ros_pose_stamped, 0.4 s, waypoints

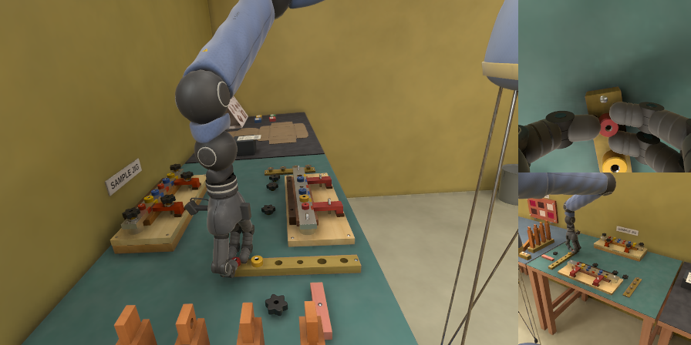R 696 100 21, 0 -3 -100, -9 -100 3, 7, tips 0 -15 157, 15 14 159, -15 15 160. Camera 511 585 426, 21 -91 -36, -98 -19 -9
pose: {position: {x: 0.6961, y: 0.1001, z: 0.0205}, orientation: {x: 0.999, y: -0.046, z: -0.001, w: 0.016}}
gripper: {position: 0.0072}
thumb: {thumb_x: 0.0000, thumb_y: -0.0154, thumb_z: 0.1572}
index: {index_x: 0.0152, index_y: 0.0138, index_z: 0.1589}
middle: {middle_x: -0.0152, middle_y: 0.0149, middle_z: 0.1596}

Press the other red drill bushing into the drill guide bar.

pose: {position: {x: 0.6912, y: 0.0875, z: 0.0528}, orientation: {x: 0.998, y: -0.063, z: -0.001, w: 0.015}}
gripper: {position: 0.0000}
thumb: {thumb_x: 0.0000, thumb_y: -0.0057, thumb_z: 0.1522}
index: {index_x: 0.0152, index_y: 0.0058, index_z: 0.1559}
middle: {middle_x: -0.0152, middle_y: 0.0058, middle_z: 0.1555}
